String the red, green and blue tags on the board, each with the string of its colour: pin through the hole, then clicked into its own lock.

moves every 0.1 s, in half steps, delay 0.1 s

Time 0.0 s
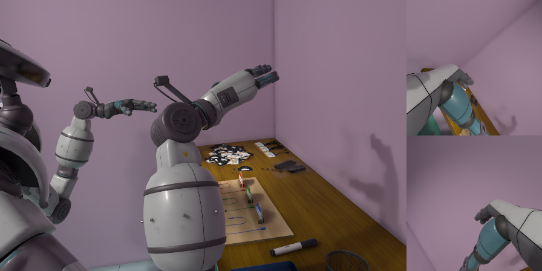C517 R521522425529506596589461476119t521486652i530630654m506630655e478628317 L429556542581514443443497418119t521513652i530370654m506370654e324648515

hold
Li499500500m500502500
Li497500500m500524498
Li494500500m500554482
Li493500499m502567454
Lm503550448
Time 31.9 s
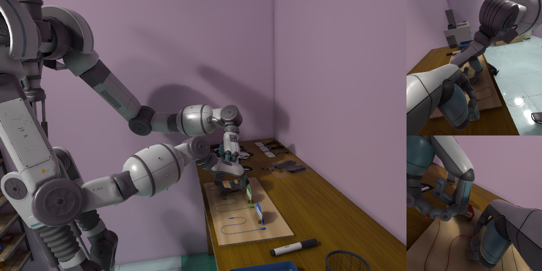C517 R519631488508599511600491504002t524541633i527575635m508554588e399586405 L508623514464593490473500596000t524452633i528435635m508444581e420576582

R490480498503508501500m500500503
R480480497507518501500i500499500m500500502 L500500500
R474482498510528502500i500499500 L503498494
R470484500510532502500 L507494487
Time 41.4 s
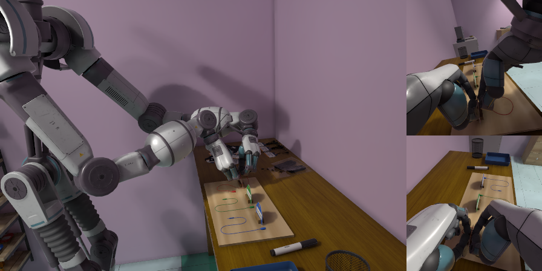C517 R524621504542585533504534406000t524550633i528565635m509554583e410585442 L528623502468591474472517595000t524452633i528434635m509446590e435571567

Rt500497500i499504500m500501504 L505500502t501497499m500500496
R496500500t500491501i499511500m500500505 L509502500
R491498500t500490501i499511500m500500504 L512502501m500500496
R489498501t500493501m500500503 L513504500i500503499m500500496
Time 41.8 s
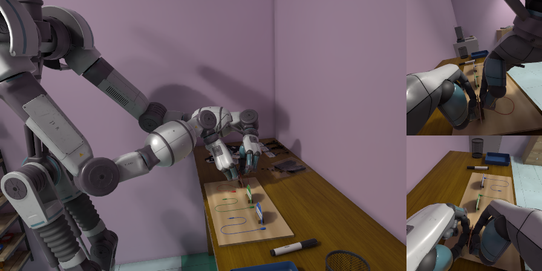C517 R523620504542585533504534406000t524547633i527569635m509555586e410585442 L530623502468591474472518595000t524452633i528435635m509446587e436570567

R491498500m500500506 L514506501504504500500
R494500501 L518520500512510501500i500503498m500499498
L524532498517518502500t500496498i500504498m500499499
L523536497517520502500m500499499
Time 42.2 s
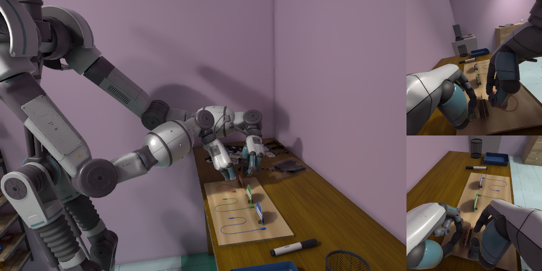C517 R522620504542585532504534406005t524540633i527577635m509554591e409586442 L532624503467591476474515595000t524452633i528435636m509446583e441567564

L521530500516516500500m500500498
L510524502509510500500t501495498i501505497m500500498
L504518503504504500500t501494497m500500498
L500514500m500499498
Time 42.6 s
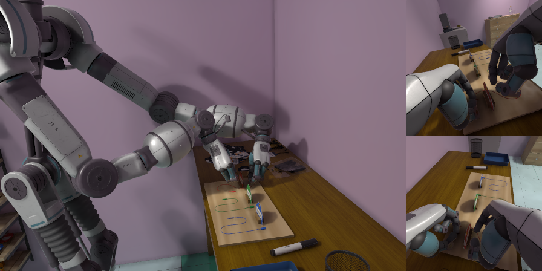C517 R522620504542585532504534406005t524540634i527577635m509555593e409586442 L536632503463592491487504599000t524452633i528435636m509445581e452557556

L499510498t501497499i501503498
L500506500m500500501
L500506500t500496498i501504497
Li501505497m500500501
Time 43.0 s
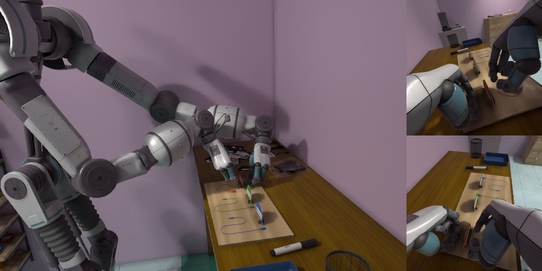C517 R521620504542585533504534406005t524540634i527577635m509555593e409586442 L536633504463593492487504599000t525452633i528435636m509444579e453557555

Lt500495498m500500499
Lt500494498i501506497
L503502505500494500500t500493497i501507496
L509500513500486500500m500500499
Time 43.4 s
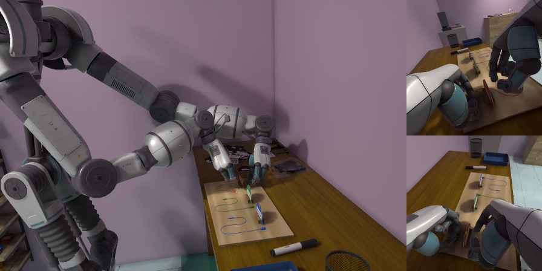C517 R521620504542585533504534406005t524540634i527577635m509555593e409586442 L537633504463593492487503599000t525452633i528435635m509444580e453557555

L515494524500478500500
L520490530498474501500
L523492531497482499500t500495498i501505497
L521500523499496498500t500497499i500503498
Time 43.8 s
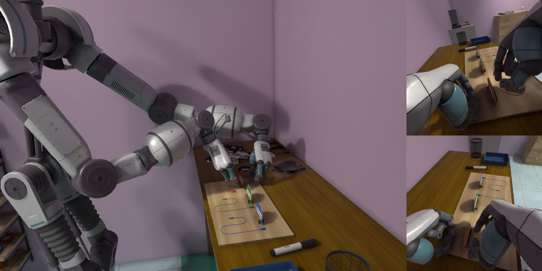C517 R521620504542585533504534406005t524540634i527577635m509555593e409586442 L539633507464593488476503597000t524452633i528435636m509444579e449559560

L506504503500510500500m500500501
L484506483500518500500i500504498m500500502
L474506480502514499500i501504498
L473506487
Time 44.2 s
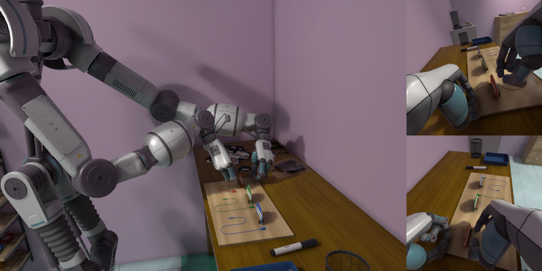C517 R522620504542585532504534406005t524540634i527577635m509555593e409586442 L541632510464593487475504597000t524452633i528435636m509444579e452557558

L480502492
L486504494m500500501
L492504498
Lt500496498i501505497
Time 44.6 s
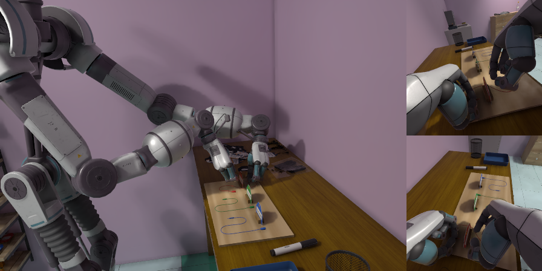C517 R521620504542585533504534406005t524540634i527577635m509555593e409586442 L536633507465593490480503598000t524452633i528435636m509444581e448561560

Lm500500499
Lt500495497i501506496m500500498
Lt501494497i501507496
Lt500496498i500505497
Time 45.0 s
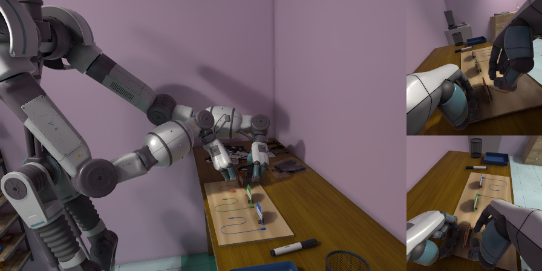C517 R521620504542585533504534406005t524540634i527577635m509555593e409586442 L536633507464593490480503598000t524452633i528435636m509444580e448561560

L500502500t500499500i500501500m500500501
L502500499t500501500i500499500
hold
L504500500t500502500i500498500
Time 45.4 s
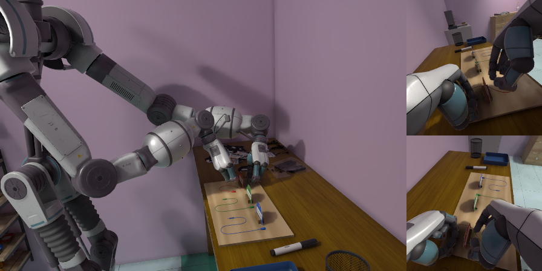C517 R521620504542585533504534406005t524540634i527577635m509555593e409586442 L536633507464593490480503598000t524452633i528435636m509444580e448561560

L504498500
Lt500505500i500496500
Lt500507500i499491500m500501505
Lt500507500i499491500m500500507
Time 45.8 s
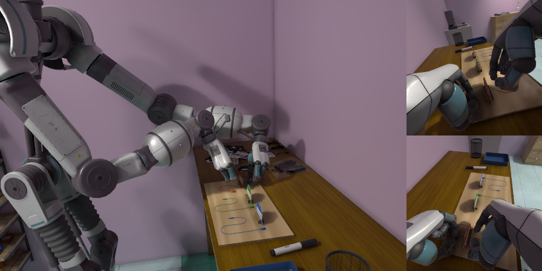C517 R522620504542585533504534406005t524540634i527577635m509555593e409586442 L536633507464593489480503598000t524454633i528433636m509444581e449560560

Lt500503500m500500507
Lm500500507
Lm500501505
Lm500501504
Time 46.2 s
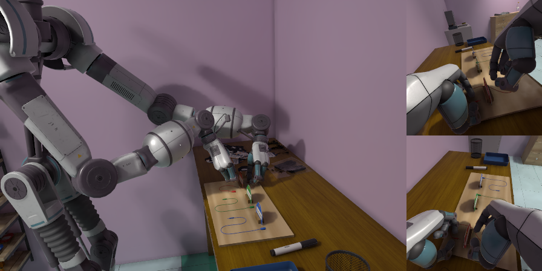C517 R521620504542585533504534406005t524540634i527577635m509555593e409586442 L536633507464593489480503598005t524460633i527424636m509445589e449560560

hold
hold
hold
hold
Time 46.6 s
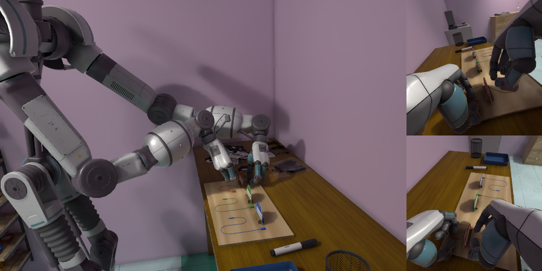C517 R521620504542585533504534406005t524540634i527577635m509555593e409586442 L536633507464593489480503598005t524460633i527424636m509446593e449560560

hold
hold
hold
hold
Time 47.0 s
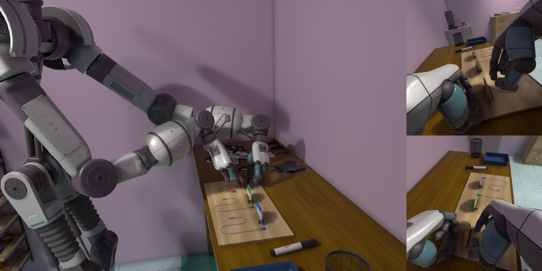C517 R521620504542585533504534406005t524540634i527577635m509555593e409586442 L536633507464593489480503598004t524460633i527424636m509446593e449560560

hold
hold
hold
hold
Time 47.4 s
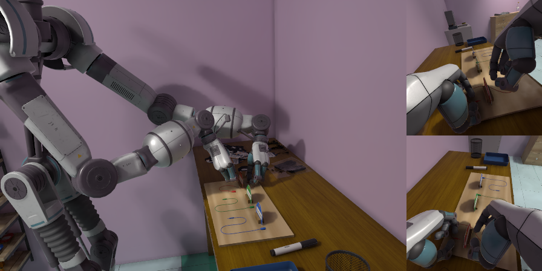C517 R521620504542585533504534406005t524540634i527577635m509555593e409586442 L536633507464593489480503598004t524460633i527424636m509446593e449560560

hold
hold
L499498503500496500500
L500498504500490500500
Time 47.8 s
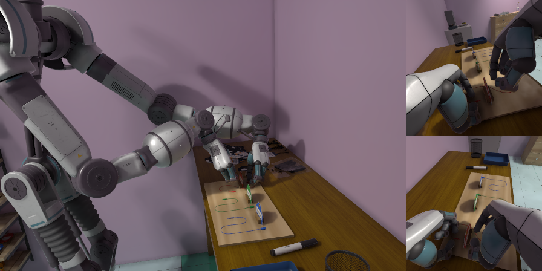C517 R521620504542585533504534406005t524540634i527577635m509555593e409586442 L536633507464593489480503598004t524460633i527424636m509446593e449560560

L499502507500486500500
L498506505498484501500
L497506504
L501506502500496500500
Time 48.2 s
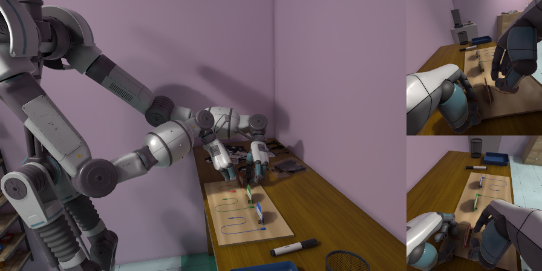C517 R521620504542585533504534406005t524540634i527577635m509555593e409586442 L536633507465593487472503596004t524460633i527424636m509446593e445564562

L500506500
hold
hold
Lt499501501
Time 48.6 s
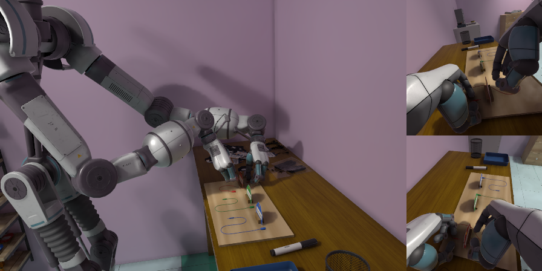C517 R521620504542585533504534406005t524540634i527577635m509555593e409586442 L536633508465593486469503595004t525459633i527424636m509446593e444564563

Lt499500501i500502500
Lt499496501i500505500
Li500505500
Li500505500
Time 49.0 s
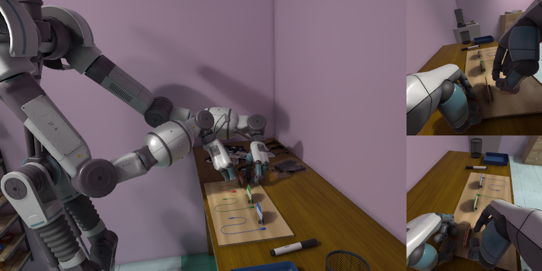C517 R521620504542585533504534406005t524540634i527577635m509555593e409586442 L536633508465593486469503595003t525459633i527426636m509446593e444564563

L499506498t500497501i501505500
Li501505500
Lt500497500i501505499
Lt499496500i500503500
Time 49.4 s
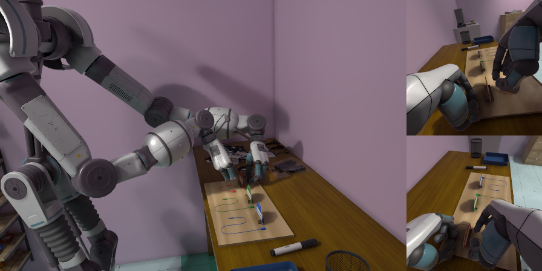C517 R521620504542585533504534406005t524540634i527577635m509555593e409586442 L536633508465593486469503595000t525455633i528432636m509446593e444564563

hold
Lt499497500
Lt499496500
Lt499500500i500502499
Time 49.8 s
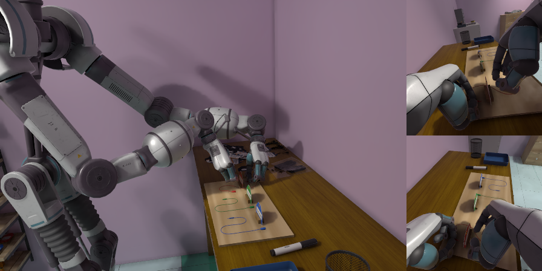C517 R521620504542585533504534406005t524540634i527577635m509555593e409586442 L536634508465593486469503595000t525452633i528434636m509446593e444564563

Lt500498498i501505497m500500498
Lt500496497i501507496m500501496
Lt500494497i501508495
Li501507496m500500496
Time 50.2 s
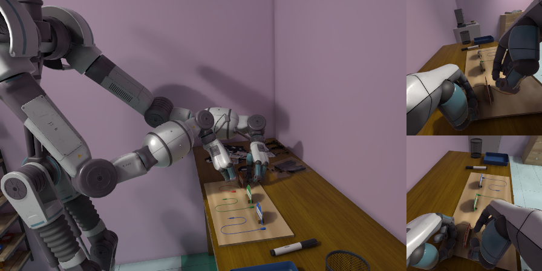C517 R521620504542585533504534406005t524540634i527577635m509555593e409586442 L536634507465593486469503595000t525452632i528434636m509446591e444564563

R500500500 Lt500494498m500500496
Lm500500496
Lm500500496
L500500500
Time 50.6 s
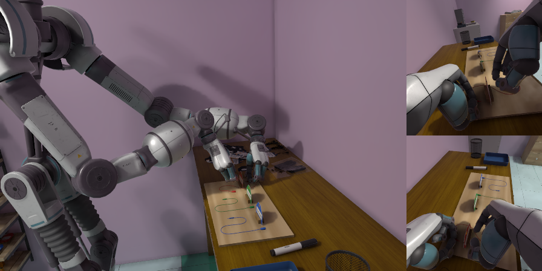C517 R521620504542585533504534406005t524540634i527577635m509555593e409586442 L536634507465593485469503595000t525452632i528434636m509446586e444564563

L500492500m500500496
L500484500t500496498i501506496m500500496
L499476498t500498499i501504497
L499470494492502498500t500499500m500498499
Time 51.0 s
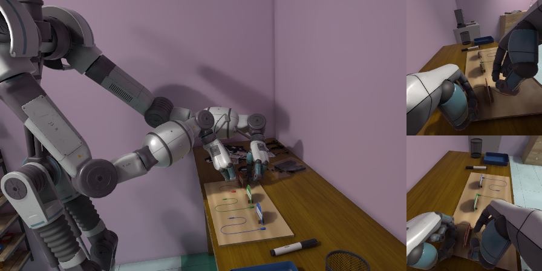C517 R522620504542585533504534406005t524540634i527577635m509555593e409586442 L537632507465593486469503595000t525452632i528434636m509446581e444564563

L500464487485504497500i501504498
L498464483480504497500i501504498m500499501
L495468482482504496500t500497499
L492482489488502499500
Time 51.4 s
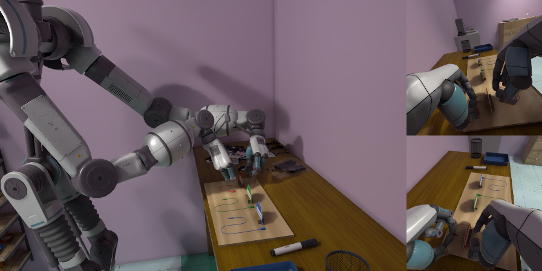C517 R521620504542585533504534406005t524540634i527577635m509555593e409586442 L536625505467592478471512595000t525453633i528435636m509445580e443565564

L491494496
hold
L497502499
Lm500500501
